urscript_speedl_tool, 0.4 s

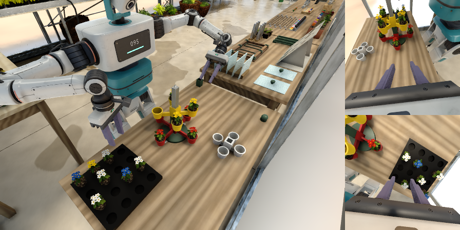R -225 546 442, 1 100 0, -33 0 -94, 53. L 205 574 916, -45 71 -55, -77 0 64, 54. Base. Camera 749, 0 69 72, 100 0 0

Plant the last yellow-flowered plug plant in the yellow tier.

speedl(in_tool([-0.154, 0.136, 0.121, 0.01, 0.01, -1.06]), a=5) # right
rq_move(149) # right
speedl(in_tool([0.000, 0.000, 0.000, 0.00, 0.00, 0.00]), a=5) # left
rq_move(147) # left
set_base([0.000, 0.000, 0.000])
